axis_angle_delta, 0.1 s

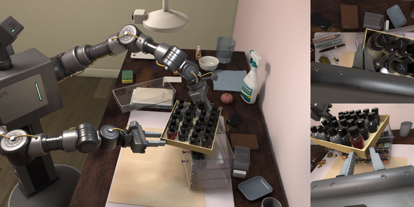R 698 292 225, 46 84 -29, 88 -48 0, 36. L 716 573 228, 45 24 -86, 46 -89 0, 2. Camera 1289 -299 1049, -57 55 -61, 69 72 -1

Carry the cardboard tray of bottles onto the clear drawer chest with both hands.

right position: -0.1 2.6 -0.2; rotation: 0.40 -0.25 -0.88 2.3; gripper: 3.4
left position: 2.1 0.7 -0.2; rotation: 0.01 -0.24 -0.97 4.6; gripper: 0.0
